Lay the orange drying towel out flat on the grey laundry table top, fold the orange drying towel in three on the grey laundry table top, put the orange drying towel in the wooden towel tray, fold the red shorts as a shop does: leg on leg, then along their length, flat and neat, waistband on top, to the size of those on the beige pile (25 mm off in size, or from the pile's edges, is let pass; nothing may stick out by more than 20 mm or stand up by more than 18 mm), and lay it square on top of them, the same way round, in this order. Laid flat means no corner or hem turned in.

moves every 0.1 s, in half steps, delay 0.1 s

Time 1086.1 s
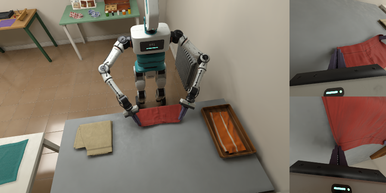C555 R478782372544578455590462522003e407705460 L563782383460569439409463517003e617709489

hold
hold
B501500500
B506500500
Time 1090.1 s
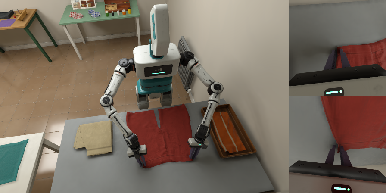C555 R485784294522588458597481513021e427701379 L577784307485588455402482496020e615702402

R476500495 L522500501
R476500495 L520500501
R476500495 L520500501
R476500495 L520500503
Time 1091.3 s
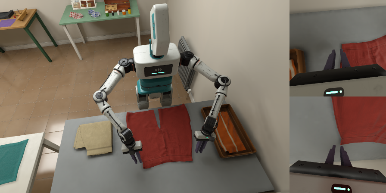C555 R478770297522588458597482513020e417693382 L585770313485588455402482496020e627694409

L500500500
R504500501500500500508 L497500508500500500510
R522500505502500502500 L477496535506498499500
R539500509503500504516 L457492567514498498520
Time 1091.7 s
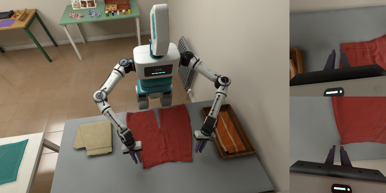C555 R479770297522588458597482513020e417692382 L584770315486588456402482496020e627694410

R549498510503500504500 L447490582516498498500
R549500510503500504508 L447492586518498498530e504482502
R549500510505500507500 L447492586519498496500e500478498
R549502512505500507508 L445492586519498496510e493482491
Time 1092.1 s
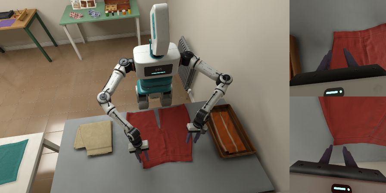C555 R491769299518590461598485513044e427692377 L571767335488594468401485492050e629689411

R549502512505502505500 L445494586518498498500e491490491
R549498510503502504508 L445490584518500498510e489486489
R551500513503500504500 L447492586518500498500
R547500510503500506504 L447494584519498496504
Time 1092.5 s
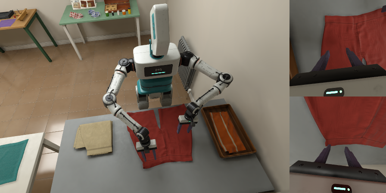C555 R500770302515592464599489511060e434691375 L561766351490597479401488489070e627687409

R544500506503500504500 L442500577517500496500
R538506505503500504503 L436512572514502498504
R536510505501500504500 L435518570514500498500
R536508505501500504503e538498499 L437518569514500498505
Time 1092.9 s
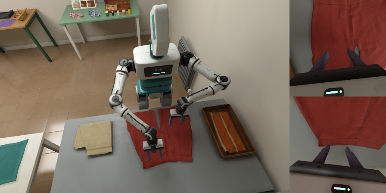C555 R509771303511594467599492511067e444692373 L548767368493599490401492488078e622687405

R536508505501500504500e545498498 L437516569514502498500
R536508503501500504504 L437518569512502498504
R536510505501500504500 L437518569512502498500
R536508505501500504503 L437516569512502498504e443516473
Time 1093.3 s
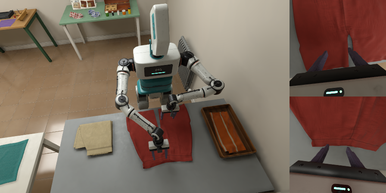C555 R518773304508594468599495511074e457693373 L532771385496600501401496488087e608691396

R536508505 L437516569512500498500e437514474
R536508505501498504503 L437516571514500498504e434520477
R534508504 L437518569514502498500e432524481
R534508504501500504500 L442516563512502500500e437522486
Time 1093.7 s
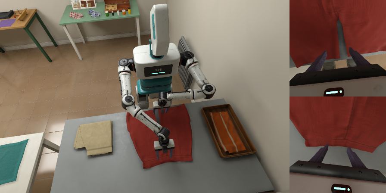C555 R526774305506595469599498512080e467694374 L518775400498599511401499489095e593695391

R520504503 L463510540
hold
hold
R500500498
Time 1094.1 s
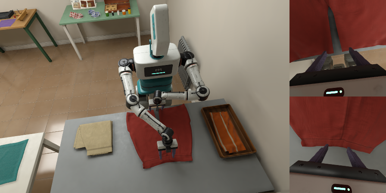C555 R529775305504595470599499512080e471695375 L513776405498599513401500489095e588697390

L500498500
hold
R500504500 L500502500
R502516500 L500514500
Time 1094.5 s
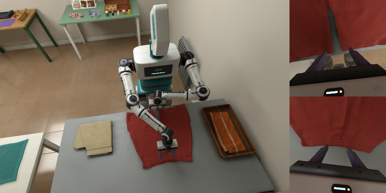C555 R529775305504595470599499512080e471695375 L513776405498599513401499489095e589697390

R504528501 L500528500
R504532502 L502534500
R504532502 L502534500
R502526502 L500526498
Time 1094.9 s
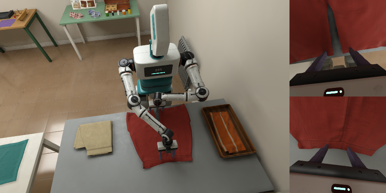C555 R529781305504595470599499512080e473698376 L514782405498599514401500489095e588699390

R502520500 L500520500
R500518498 L500518500
R500516500 L500516500
R500508500
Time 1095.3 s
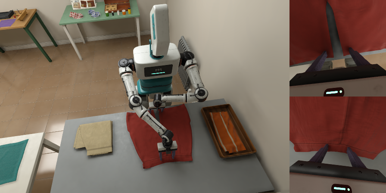C555 R530786305504595470599499511080e475701377 L514786405498599514401499489095e588702391

hold
hold
R500504500500500500490 L500506500502500500490
R500504500500500500490
R500504500500500500490
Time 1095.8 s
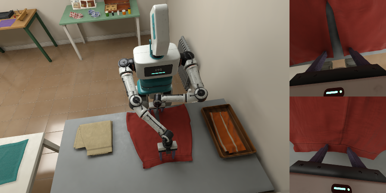C555 R530786305504595469599500512080e476702377 L514786405498599514401500489095e588703391

hold
L502506500500500500497
hold
R500504500500500500490 L500506500500500500490
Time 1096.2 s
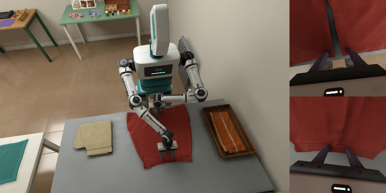C555 R530786306504595469599500512070e476702377 L513786405498599514401500489083e588703391

R500504500500500500490
R498504500500500500490
hold
R500504500502500500503
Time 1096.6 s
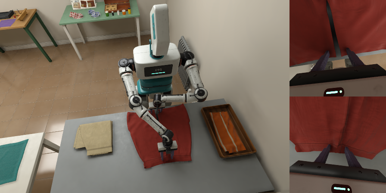C555 R530786306504595469599500512061e475702377 L513786405498599513401500489073e588703391

R500504500502500500493 L502504502502500500490
hold
R498504500500500500493 L502506500500500500497
hold
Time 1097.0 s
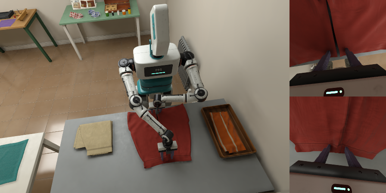C555 R530786306504595469599500512054e476702377 L513786405498599514401500489061e588703391

hold
R500504500500500500490 L500504500502500500490
R500504500500500500490
R500504500500500500490
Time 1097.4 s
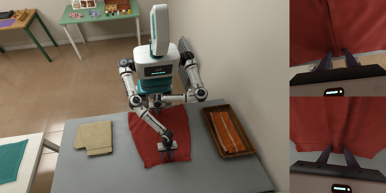C555 R530786306504595469599500512054e475702377 L514786405498599513401500489051e588703391

hold
hold
hold
hold
R498504500502500500503
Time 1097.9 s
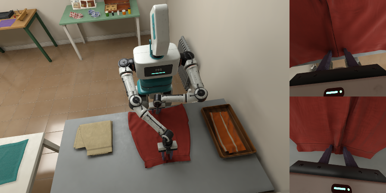C555 R530786306504595469599500512044e475702377 L513786405498599514401500489051e588703391

R498504500502500500492 L502506502500498500490
R500504500500502500490
hold
R500504500500500500500
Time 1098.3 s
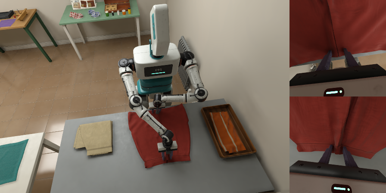C555 R530786306504595469599500511037e476702377 L514786405498599513401500488046e588703391

L500504500502500500497
hold
hold
L502506500500500500500
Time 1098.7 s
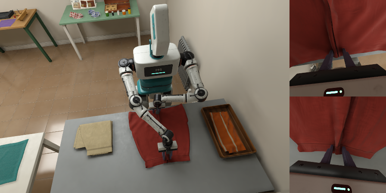C555 R530786306504595469599500511037e476702377 L513786405498599514401500489039e588703391

R498504500500500500490 L500506500500500500490
R498504500500500500490
R498504500500500500490
hold
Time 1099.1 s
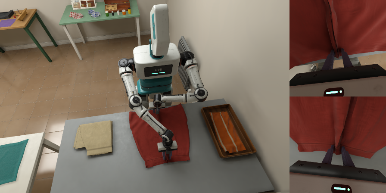C555 R530786306504595469599500512028e475702377 L513786405498599513401500489029e588703391

hold
hold
R500504500502500500495 L502506502500500500493
hold
hold
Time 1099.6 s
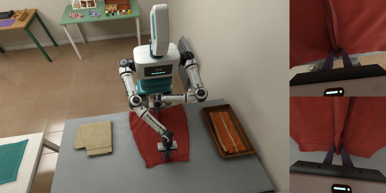C555 R530786305504595469599500512024e476702377 L513786405498599513401500489029e588703391

hold
hold
hold
R500504500500500500493 L500504500502500500493
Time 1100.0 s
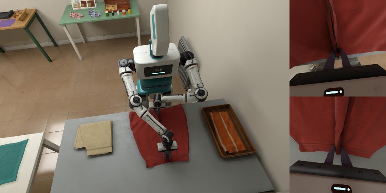C555 R530786305504595469599500512023e476702377 L513786405498599513401500489023e588703391

hold
L502506500
hold
R500506500500500500493 L502506500500500500494
hold
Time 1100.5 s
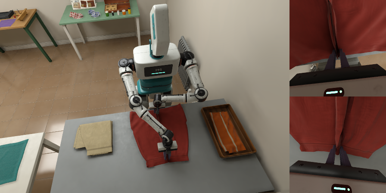C555 R530786306504595469599500512017e476702377 L513786405498599513401499489016e588703391

hold
hold
R498506500500500500495 L502506500502500498495
hold
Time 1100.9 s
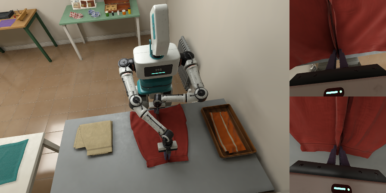C555 R530785306504595469599500512010e475702377 L514786405498599514401499489007e588703391

hold
R500506500
R500506500502502498495
hold
R500506500500500500500
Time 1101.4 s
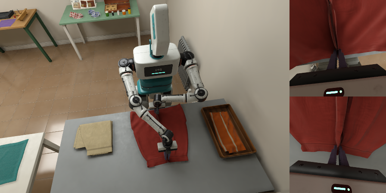C555 R530785306504595469599499511009e475702377 L513786405498599514401500489007e588703391

hold
hold
hold
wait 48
R500492500 L500490500
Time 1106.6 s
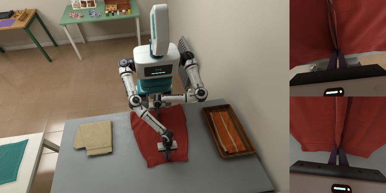C555 R530785306504595469599500512009e475702377 L513786405498599514401500489007e588703391

R500478500 L502474500
R500466500 L500466498500498500500
R500462500 L500462498
R500464500500498498500e489472491 L500462500
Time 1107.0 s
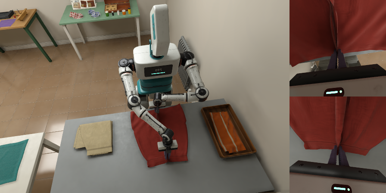C555 R530780306504595469599500512009e473699376 L514781405498599514401500488005e589700390

R500466500 L502464498
R496464498500502500500 L502462496500502500500
R494462497 L506462497e508470497
R495460495500504500500 L506462499500504500500
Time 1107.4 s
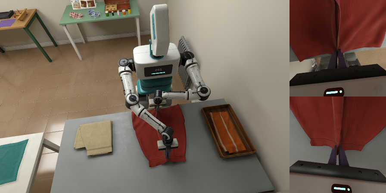C555 R529772305505595469599499511009e471694375 L514772404498599514401500489005e590696390

R495462495 L506462499
R495462493500504500500 L506462497500504500500
R495466495500504500500 L506466497500504500500
R496478498 L504480499
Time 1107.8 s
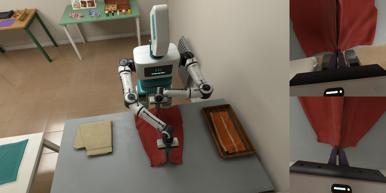C555 R528763304504595469600499509009e469689374 L516763404498599513400499492005e592689390

hold
hold
hold
hold
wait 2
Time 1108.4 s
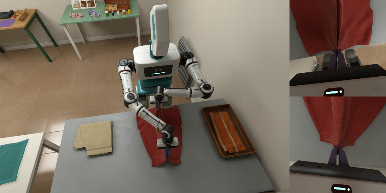C555 R528762304504595469600499508009e469688374 L516762403498599514400500492005e592689390

R498496500500502500500 L502496502
R490476499500506500500 L508476501500506500500
R484452498500510500500 L516454500500510500500
R480442497500510500500 L520444503500510500500
R480444499500512500500 L522444503500512500500
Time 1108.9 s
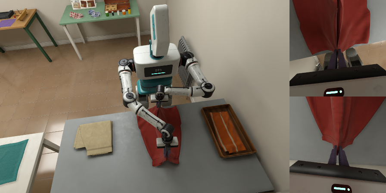C555 R525755304502595469600499503009e466684373 L518756404499599514400499497005e595685390

R474450501500516500500e484466498 L524450499500514500500
R471456502500518500500e484468498 L529456498498518500500
R469460502500518500500e478472501 L533460498496518499500
R469460504500518500500 L533460498496518499500
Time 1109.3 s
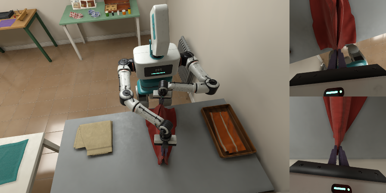C555 R520745304499595469600499492009e462677373 L524745403500599512400499509005e600679392

R467460504500518500500 L533460498496518499500
R469460504500518500500 L533460496496518499500
R469462504502518500500 L531460496496518499500
R469460506502518500500 L531462496496518499500
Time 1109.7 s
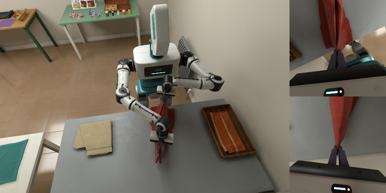C555 R514737305495595469598498480009e458674373 L531737403501600509402499520005e605676395

R466466512501522496500 L536466490494522497500
R463470519499524492500 L538470485493524495500
R461472523499524490500 L539472483493526493500
R461472523501526490500 L539474481493526491500e522466519
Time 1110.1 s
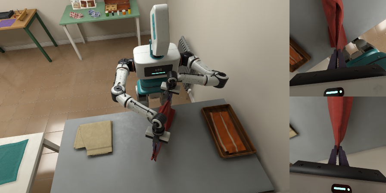C555 R506730308493595470593495464009e451670374 L538730401504600504407502536005e610672398

R463472523501526490500 L539474481493526493500e523458525
R463472523501524492500 L540472483493526493500e525468525
R460472525499524490500e454482512 L540472483491526493500e523470525
R463474523499526490500e452482514 L539472481491524493500e524468529
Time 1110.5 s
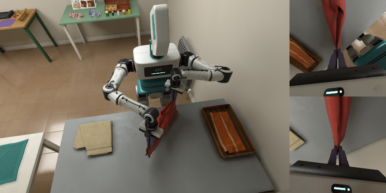C555 R498724313495596471584488447009e440667376 L547724397509600497416509554005e615666403

R461474523501526490500 L539472481493524493500e523476527
R462474525501526490500 L539472481493526493500e524478529
R467478536499526492500 L534478474493528495500e524478531
R474480549497528494500 L527482465493530495500e519488523
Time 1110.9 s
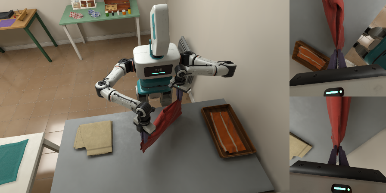C555 R489718318497596472571482432009e430664379 L555718392512599489429516568005e621660409

R477484554495528493500 L523484461493530495500
R477484554495530493500 L523484463493530495500
R475484553497530494500 L525484463493530495500
R475484553497530494500 L525484461492530497500
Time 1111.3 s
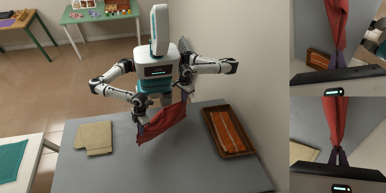C555 R483714331496595468551474418009e418662385 L562714383512597480449523583005e626660414

R477486554497530494500 L525484461492530497500
R477486555497528494500 L525484463493530495500
R477484555497528494500e473486525 L523484463493530495500
R475484553497530494500 L523484463492530497500
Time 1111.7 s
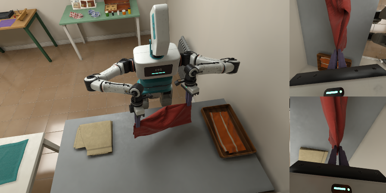C555 R478710342494594465531469410009e411660390 L567710375509596473470528591005e631663418

R475484553497530494500 L525484463492530497500
R478484550497528494500 L523484465492528497500
R486492530499518496500 L513490477494518497500
hold
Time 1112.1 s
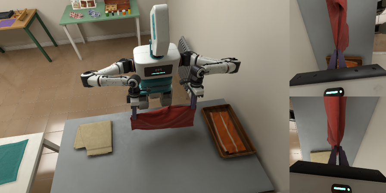C555 R473707353491593464510465407009e407659394 L572707367505594467490533594005e634665421

R500500500
hold
hold
hold
